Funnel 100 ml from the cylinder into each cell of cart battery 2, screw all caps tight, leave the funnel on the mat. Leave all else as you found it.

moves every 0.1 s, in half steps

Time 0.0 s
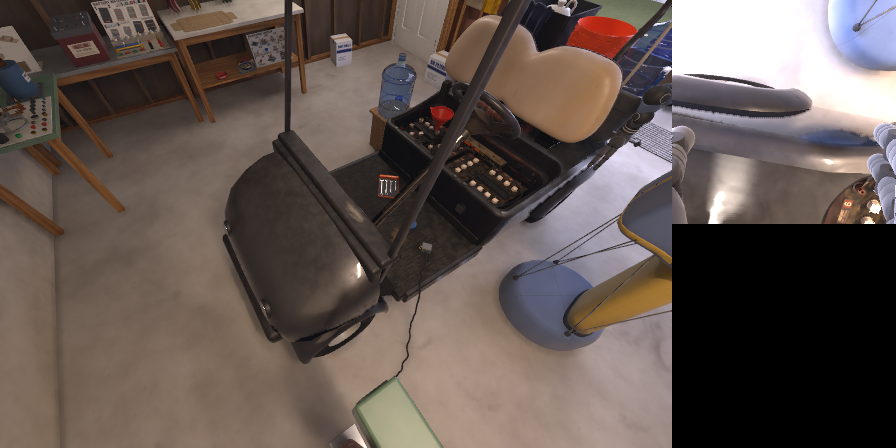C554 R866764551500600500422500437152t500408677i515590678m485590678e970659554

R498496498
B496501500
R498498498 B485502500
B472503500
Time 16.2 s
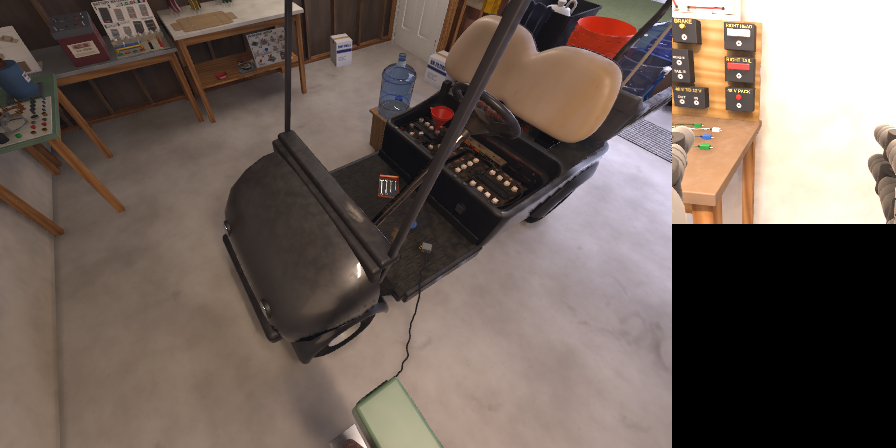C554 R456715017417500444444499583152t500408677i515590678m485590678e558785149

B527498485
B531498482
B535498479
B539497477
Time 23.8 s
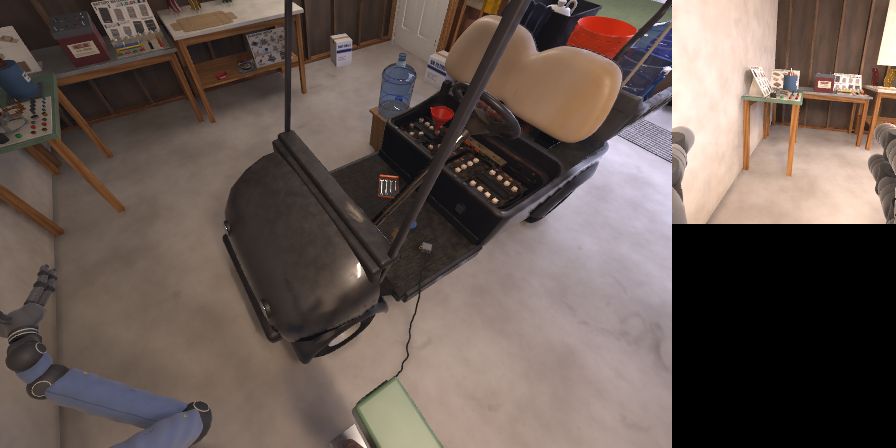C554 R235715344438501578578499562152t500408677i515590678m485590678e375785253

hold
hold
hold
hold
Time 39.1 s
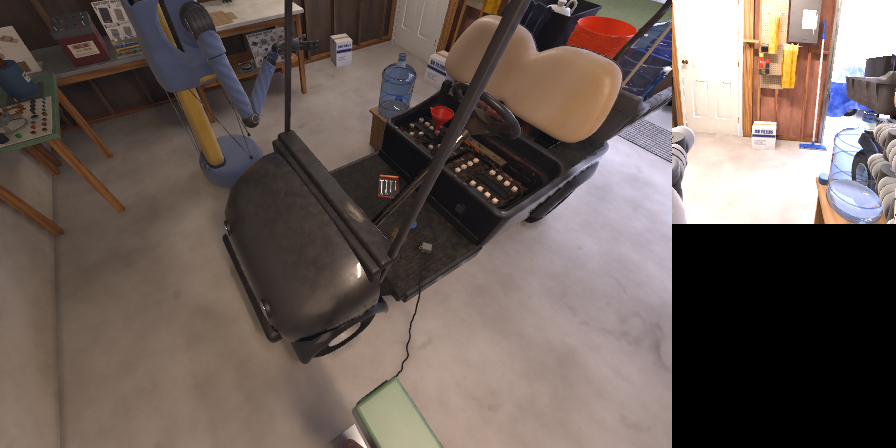C554 R454715813584501555555499416152t500408677i515590678m485590678e349785682

B540499480
B536499482
B532499484
B527500486
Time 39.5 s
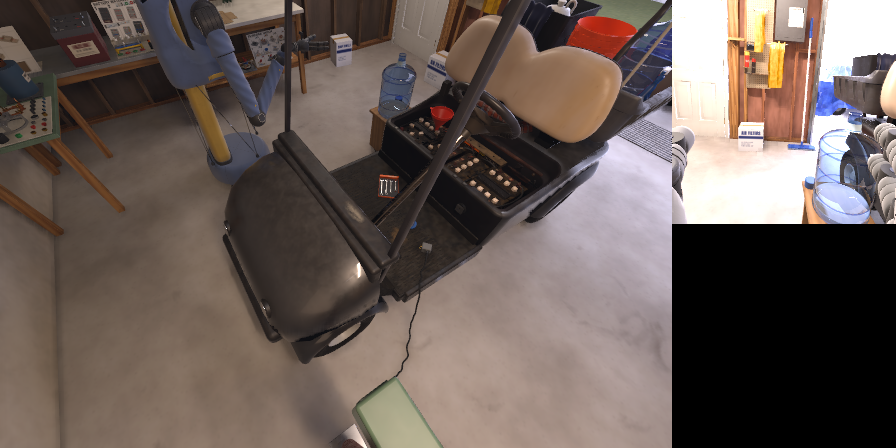C554 R471715810587501550550499413152t500408677i515590678m485590678e360785685

B523500489
B518500491
B513500494
B508500496
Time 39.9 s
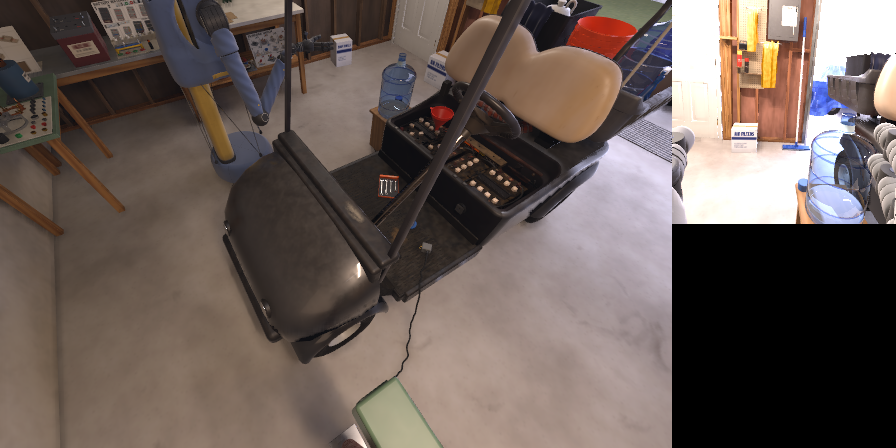C554 R479715809588501548548499412152t500408677i515590678m485590678e365785687

B504500498
B503500499
B506500497
B511500494
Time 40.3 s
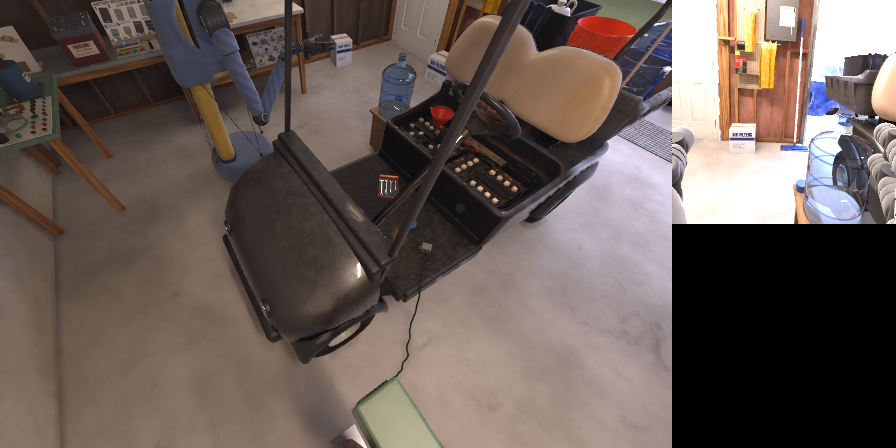C554 R481715808588500547547499412152t500408677i515590678m485590678e367785688

B515500492
B520500490
B525499488
B529499486
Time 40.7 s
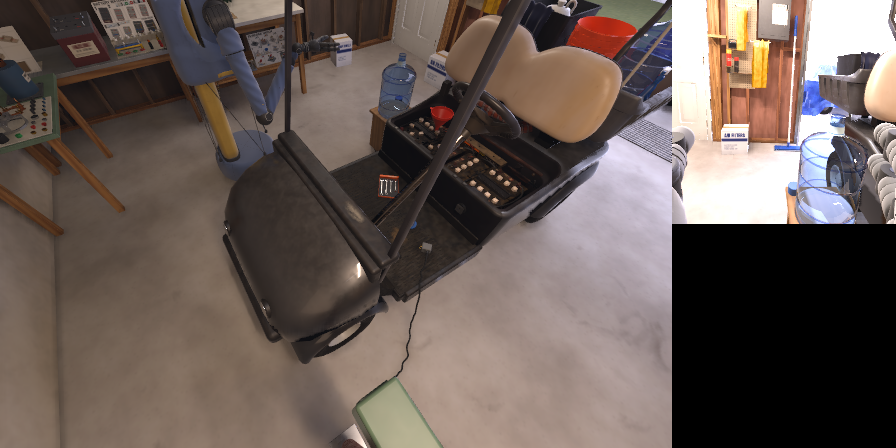C554 R492715806590501544544499410152t500408677i515590678m485590678e373785689

B534500484
B538500481
B542499479
B545499478
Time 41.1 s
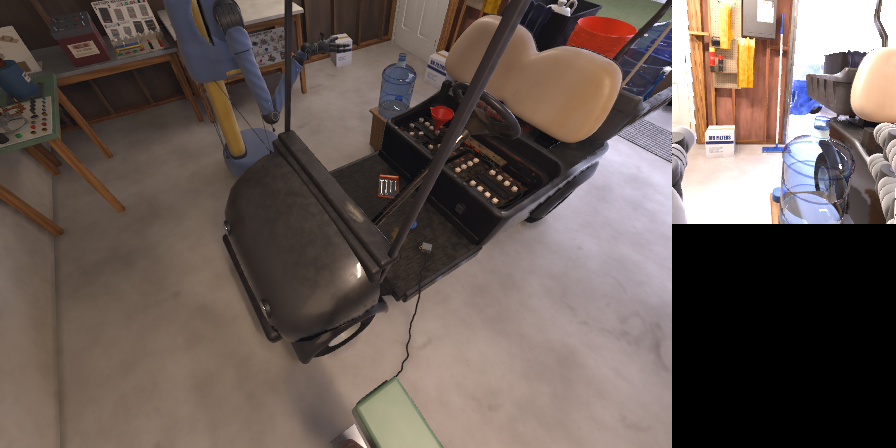C554 R510715801592501539539499408152t500408677i515590678m485590678e384785691

B548499476
B552499475
B555499474
B557498472
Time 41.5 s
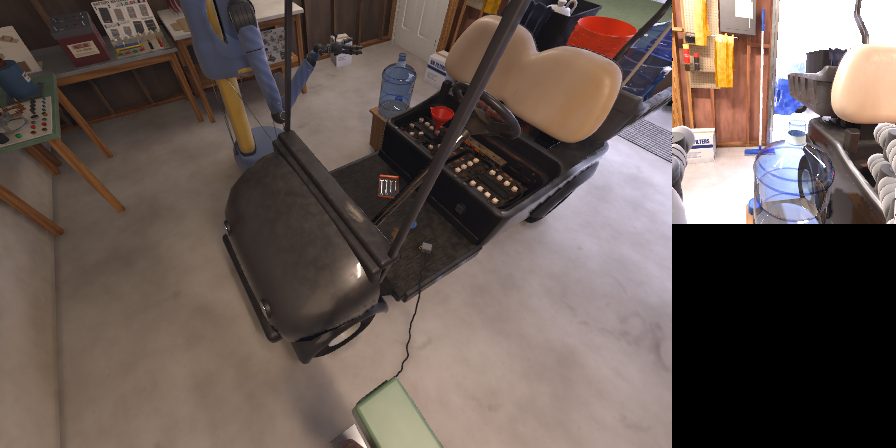C554 R535715793595501531531499405152t500408677i515590678m485590678e399785693

B559498471
B561499470
B562499470
B563498469
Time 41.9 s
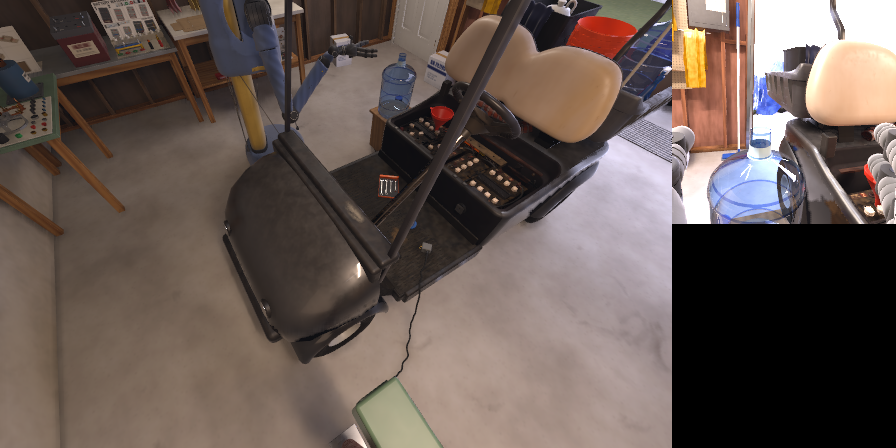C554 R561715781597501522522499403152t500408677i515590678m485590678e417785694

B565498468
B565498469
B564498469
B564498469
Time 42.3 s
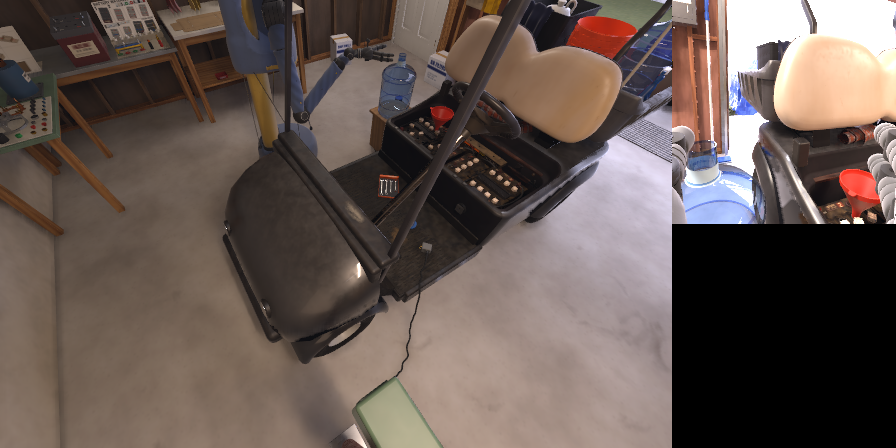C554 R589715765599501512512499401152t500408677i515590678m485590678e436785693

B564498469
B562498469
B561499470
B559499471
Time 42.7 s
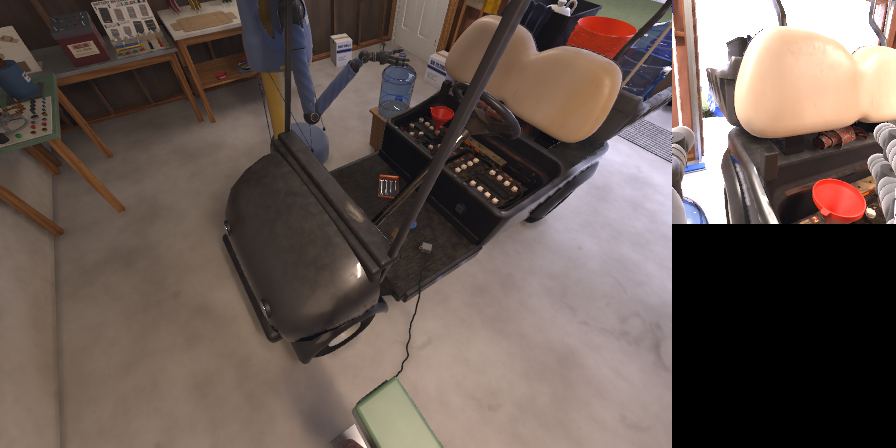C554 R613715748600501503503499400152t500408677i515590678m485590678e455785691

B557498472
B554498474
B551499475
B549499476
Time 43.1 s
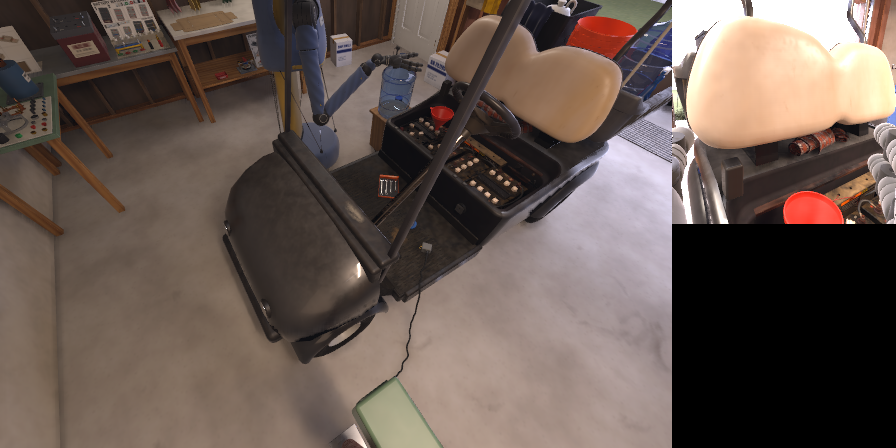C554 R633715731600501495495499400152t500408677i515590678m485590678e471785687

B546499478
B541499480
B537500482
B534500484
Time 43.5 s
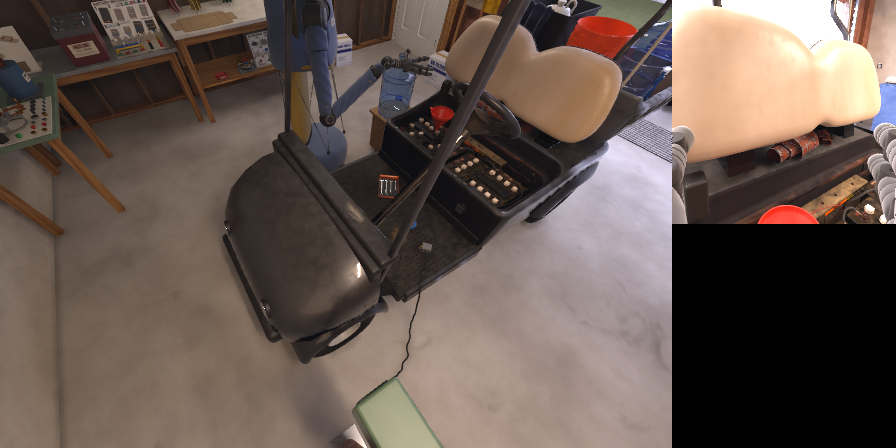C554 R647715718599500489489499401152t500408677i515590678m485590678e483785684

B530499485
B525499487
B520500490
B516500493
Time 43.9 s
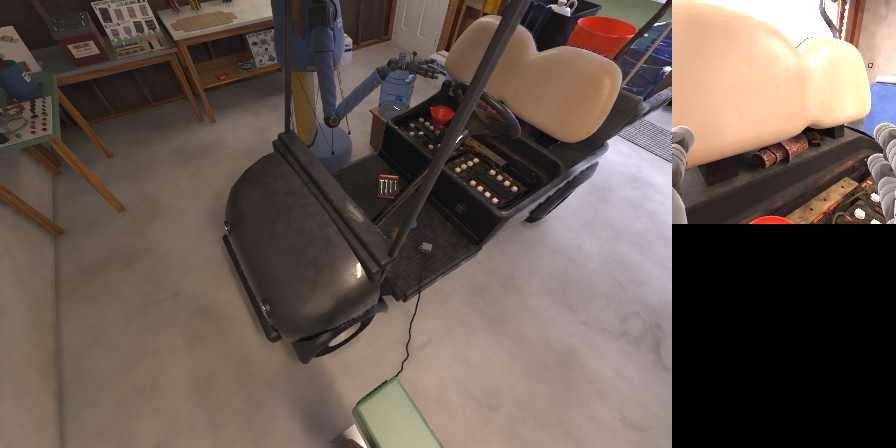C554 R655715709599501485485499401152t500408677i515590678m485590678e490785681

B511500495
B506500497
hold
hold
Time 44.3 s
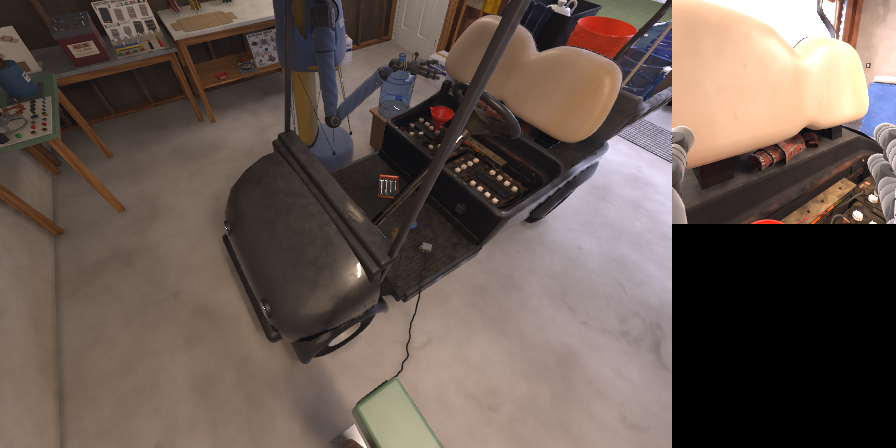C554 R656715707599500484484499401152t500408677i515590678m485590678e492785680

hold
hold
hold
Rt500497498i500503498m500503498
Rt500488493i500512494m500512494
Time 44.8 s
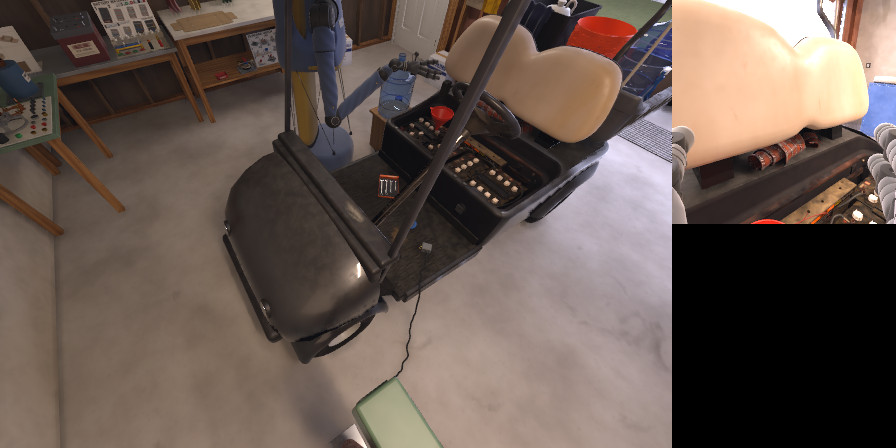C554 R656715707599501484484499401152t500408676i515591678m485591678e492785680

Rt500479486i500521487m500521487
Rt500476482i500524484m500524484
Rt500482485i500518487m500518487
Rt500491492
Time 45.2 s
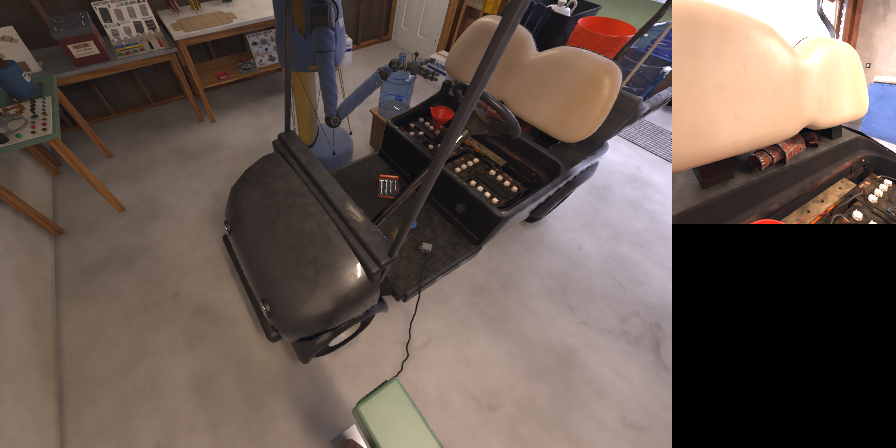C554 R656715707599501484484499401152t500384659i515614663m485614663e492785680

hold
hold
R486504487500504500500t500505504i500497502m500497502
R469514470502508502500t500513511i500488508m500488508
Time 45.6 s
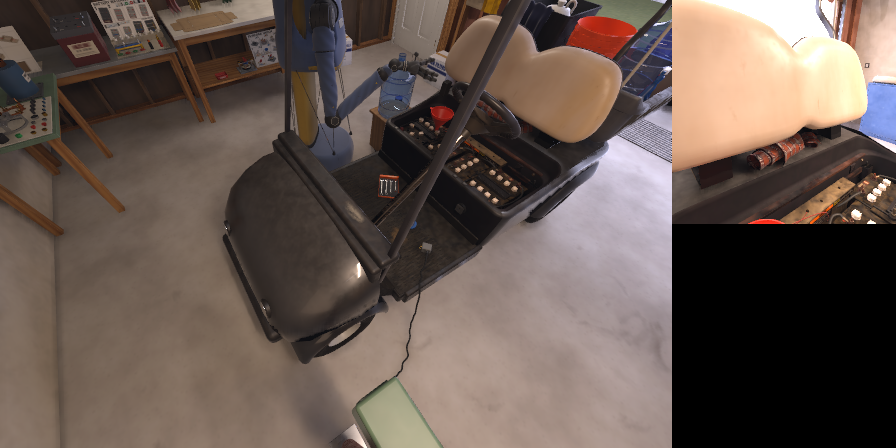C554 R655716706599501483483499401152t500381657i515617661m485617661e491786681

R452522452503512505500t500514512i500487509m500487509
R441528438503516505500t500513510i500489507m500489507
R431538426503520505500t500514509i500490507m500490507e424504504
R424542418503522507500t500514508i500487508m500487508e418502505
